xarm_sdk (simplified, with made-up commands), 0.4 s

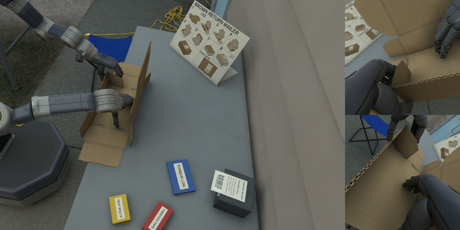R 632 -44 835, 15 1 -99, 4 100 2, 96, tips 16 -12 122, 22 105 124, 4 106 125, -12 107 122, -28 104 103. L 547 118 844, 19 -16 -97, -95 -28 -14, 34, tips 15 -22 124, 21 -73 126, 4 -70 125, -12 -71 122, -28 -73 109. Base. Camera 793 -675 1663, 4 63 -77, 98 12 15
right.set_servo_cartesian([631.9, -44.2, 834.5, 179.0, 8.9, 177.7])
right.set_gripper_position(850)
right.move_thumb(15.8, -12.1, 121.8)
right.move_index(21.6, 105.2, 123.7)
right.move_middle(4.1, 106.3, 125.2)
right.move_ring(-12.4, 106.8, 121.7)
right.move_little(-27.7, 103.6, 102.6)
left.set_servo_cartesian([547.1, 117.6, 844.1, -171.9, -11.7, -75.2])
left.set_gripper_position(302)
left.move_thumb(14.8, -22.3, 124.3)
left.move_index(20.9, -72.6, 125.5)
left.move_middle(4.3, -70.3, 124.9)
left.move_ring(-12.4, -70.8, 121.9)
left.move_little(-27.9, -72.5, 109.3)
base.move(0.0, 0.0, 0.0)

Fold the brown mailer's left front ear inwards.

right.set_servo_cartesian([630.2, -44.2, 821.0, 179.8, 8.1, 177.8])
right.set_gripper_position(782)
right.move_thumb(18.6, -7.4, 122.9)
right.move_middle(4.9, 106.2, 126.2)
right.move_little(-27.9, 104.3, 102.3)
left.set_servo_cartesian([547.0, 108.9, 846.2, -174.5, -10.0, -85.7])
left.set_gripper_position(108)
left.move_thumb(15.9, -36.0, 120.6)
left.move_index(20.9, -66.2, 123.7)
left.move_middle(4.3, -69.5, 124.7)
left.move_ring(-12.3, -68.1, 121.8)
left.move_little(-27.9, -70.2, 109.3)
